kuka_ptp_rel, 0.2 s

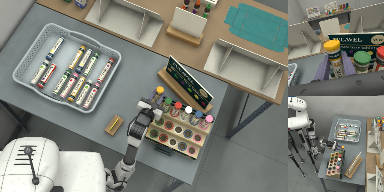R joints 101 39 -36 130 -133 80 2, 565 -434 1109, 85 -44 -29, -45 -89 2, 28. Torso joints 646. Base. Camera 7 -262 2494, 37 -7 -93, -1 -100 7

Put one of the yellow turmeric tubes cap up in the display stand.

PTP_REL {A1 -0.11, A2 -0.16, A3 -0.01, A4 -0.16, A5 -0.10, A6 -0.31, A7 -0.04}
GRIP(0.0)
